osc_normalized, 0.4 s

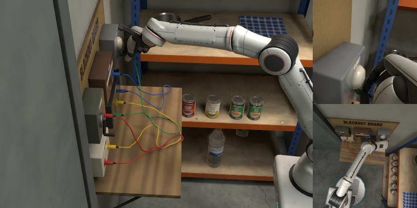R 801 -351 225, 47 -4 -88, 7 -99 8, 0, tips 23 53 155, 26 79 157, 9 64 89, -15 61 80, -31 59 73. Base. Camera 492 1005 1160, 10 -75 -65, -99 -14 1

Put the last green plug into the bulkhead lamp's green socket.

[0.041, 0.015, 0.026, 0.000, 0.000, 0.000, 1.00, 0.000, 0.000, 0.000, 0.000, 0.000, 0.000, 0.000, 0.000, 0.000, 0.000, 0.000, 0.000, 0.000, 0.000, 0.000, 0.000, 0.000, 0.000]
